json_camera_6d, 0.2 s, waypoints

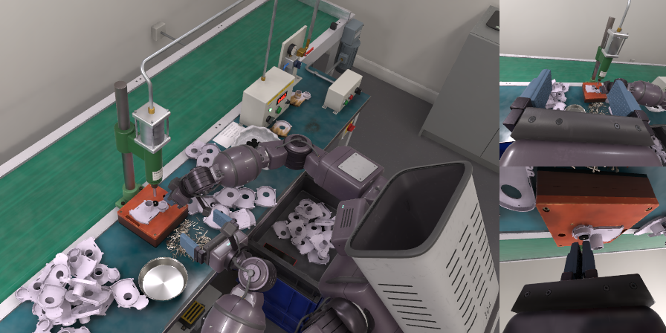R -261 107 1640, -64 38 67, -30 68 -67, 5. L -111 145 1150, -74 -51 44, 67 -46 58, 94. Camera 1427, 11 -67 -73
{"right": {"position": [-0.261, 0.107, 1.640], "rotation": [0.708, 0.631, 0.317, -0.299, 0.675, -0.674], "gripper": 0.005}, "left": {"position": [-0.111, 0.145, 1.150], "rotation": [0.093, -0.726, -0.681, 0.667, -0.462, 0.584], "gripper": 0.094}}

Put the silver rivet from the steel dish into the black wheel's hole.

{"right": {"position": [-0.237, 0.104, 1.627], "rotation": [0.720, 0.622, 0.307, -0.300, 0.678, -0.671], "gripper": 0.033}, "left": {"position": [-0.111, 0.145, 1.150], "rotation": [0.093, -0.727, -0.681, 0.667, -0.462, 0.584], "gripper": 0.094}}
